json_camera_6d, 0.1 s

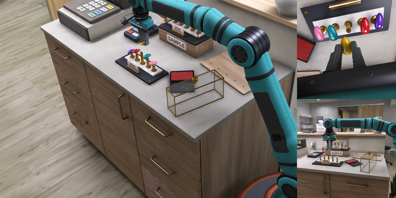R -18 -265 1869, 10 77 63, -66 -42 62, 21. Base. Camera 1971, -10 -77 -63
{"arm": {"position": [-0.018, -0.265, 1.869], "rotation": [-0.745, 0.481, -0.462, -0.659, -0.422, 0.622], "gripper": 0.021}, "base": [0.000, 0.000, 0.000]}

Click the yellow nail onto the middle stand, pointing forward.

{"arm": {"position": [-0.030, -0.263, 1.875], "rotation": [-0.742, 0.481, -0.467, -0.663, -0.424, 0.617], "gripper": 0.000}, "base": [0.000, 0.000, 0.000]}
